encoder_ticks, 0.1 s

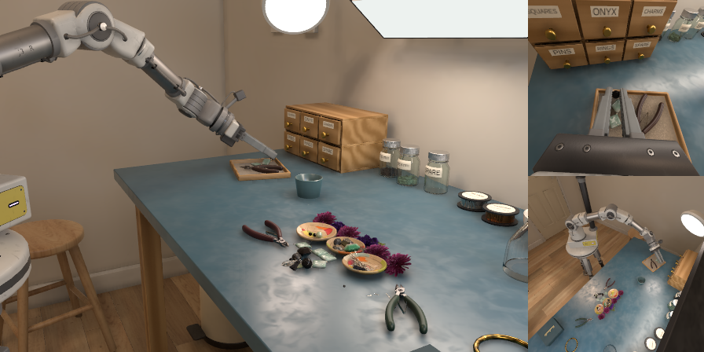R joints -72 67 3 60 -81 38 -73, 381 699 36, 73 37 -57, 46 -89 0, 14. Torso joints 185. Camera 746 -500 329, -29 92 -27, 95 30 -1
1230,2805,2078,2736,1125,2484,1218,14,185

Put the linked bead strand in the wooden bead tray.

1226,2811,2073,2737,1120,2481,1229,0,185
